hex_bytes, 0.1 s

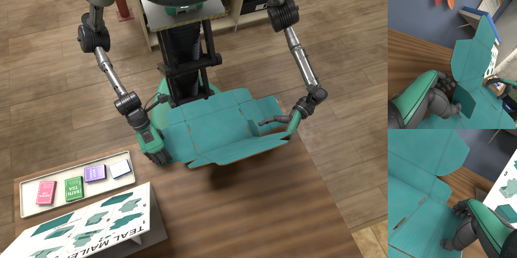R -98 780 235, 23 97 5, 35 -4 -94, 70, tips 16 4 124, 21 89 126, 4 88 125, -12 89 121, -27 91 109. L 254 746 287, -93 38 -2, -2 0 100, 43, tips 15 -18 124, 21 -76 125, 4 -76 125, -12 -77 122, -28 -78 109. Base. Camera 1598, 1 93 37, 100 -1 0

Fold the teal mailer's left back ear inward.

8008008008008008004878008008008008008008008008008008008008008008007B98527507EE7BE801850800800800800800800800800800800800800800800800800800800
